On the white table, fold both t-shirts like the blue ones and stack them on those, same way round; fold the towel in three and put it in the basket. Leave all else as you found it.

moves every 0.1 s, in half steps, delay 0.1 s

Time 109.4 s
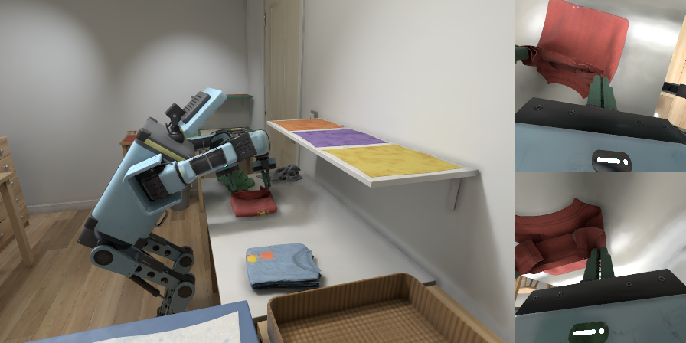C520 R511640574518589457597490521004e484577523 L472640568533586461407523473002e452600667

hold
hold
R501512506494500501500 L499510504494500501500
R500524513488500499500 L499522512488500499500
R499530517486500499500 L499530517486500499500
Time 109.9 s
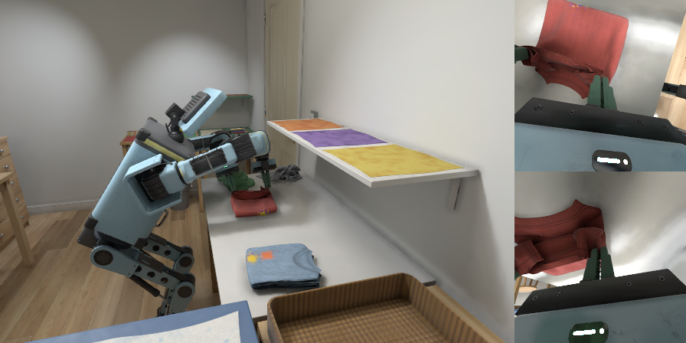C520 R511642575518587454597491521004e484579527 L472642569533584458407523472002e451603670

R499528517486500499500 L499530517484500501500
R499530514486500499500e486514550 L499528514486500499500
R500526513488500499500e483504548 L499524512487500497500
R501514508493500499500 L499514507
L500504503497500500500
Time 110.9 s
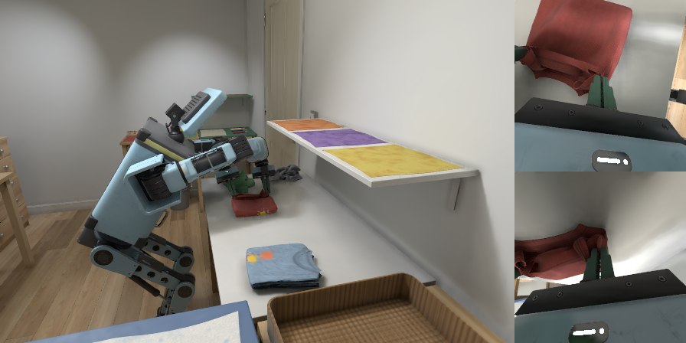C520 R511649579518581444597493522004e480583538 L472649573534578448407520469002e444613679

R499486502492500497500 L499486502493500499500
R499488504491500498500 L500488503491500498500
R499492504491502498509 L500492503491502498511
R500496503 L500494503
R499498504498500499522e502510501 L499498504498500499520
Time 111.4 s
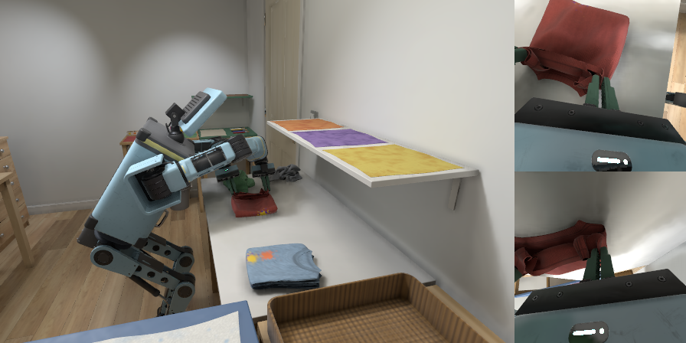C520 R511646580519576438597493522013e479583542 L472646574534575443407518469013e442614681

R498498506503498500500e504506498 L498498506503500500500
R498496509506500502500 L497496510506500502500
R499492512509500502500 L497494513509500502500
R497492513510500500500 L499492514509500502500
R497492513510498500500 L499492512509500502500
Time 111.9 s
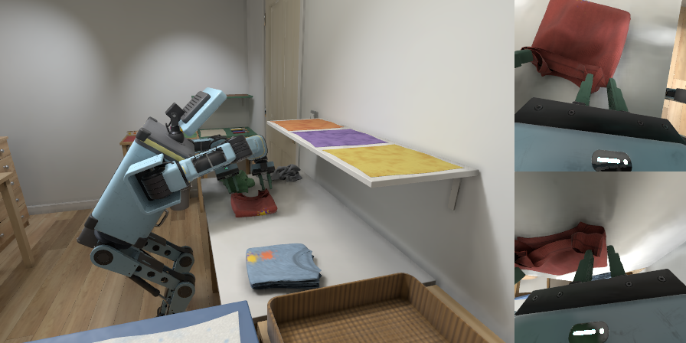C520 R510645582519580443597492522026e479583541 L471645577533578447407519470027e441610682

R497490513509498502503 L497490513509500502500
R497490513509500502500 L497490513510500503500
R497488513510500500500 L497490513512500501500
R497488513510500500500 L497488513510500500500
R496488512510500500500 L496488512509500502500
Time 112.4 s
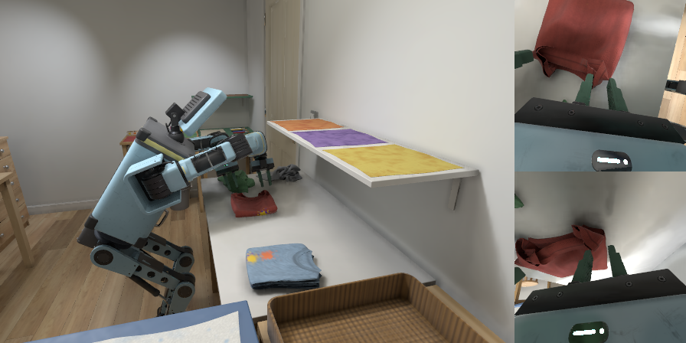C520 R509642586519585451597491522029e479581540 L470642580532583454406521472027e442605682

hold
R500498503 L499498502
hold
hold
hold
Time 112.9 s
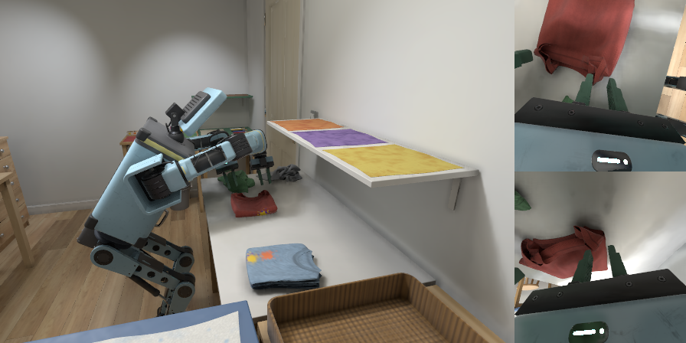C520 R509641587519586453597491521029e479580539 L470641581531584456406521472027e442604682

R495488496510498500500 L498488496510498500500
R493476492523498500500 L495474494523498500500
R493466487528498499500 L491466488530500500500
R489464489530498500500 L491466488532498502500e532430439
R489462491533498500500 L489464491532498502500e525428436
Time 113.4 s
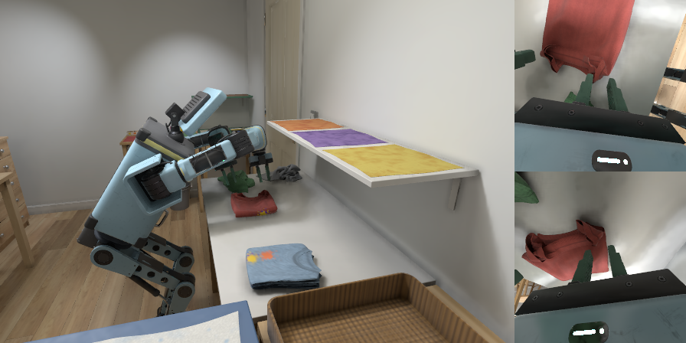C520 R507635585520594471597486521029e482574525 L468634579531591474406525476027e449591671

R489462491533498500500 L489462491532498502500e520436435
R489464489530498500500 L490464490529498502500e513440437
R490468490524498501500 L493470492524498501500e508450448
R494482495514500501500 L495484496516500499500
L498494499
